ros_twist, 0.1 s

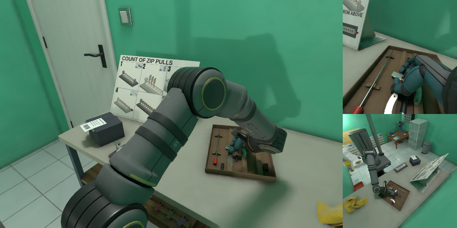R 570 -9 9, -11 59 -80, 98 19 0, 9, tips 15 24 90, 15 55 91, 5 37 62. Base. Camera -45 -219 507, 70 53 -48, 58 -81 -5

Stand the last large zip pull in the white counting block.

twist: {linear: {x: 0.000, y: 0.000, z: 0.000}, angular: {x: 0.00, y: 0.00, z: 0.00}}
gripper: {position: 0.005}
thumb: {thumb_x: 0.000, thumb_y: 0.000, thumb_z: 0.000}
index: {index_x: -0.008, index_y: -0.013, index_z: 0.000}
middle: {middle_x: 0.000, middle_y: 0.000, middle_z: 0.000}
cmd_vel: {linear: {x: 0.000, y: 0.000}, angular: {z: 0.00}}
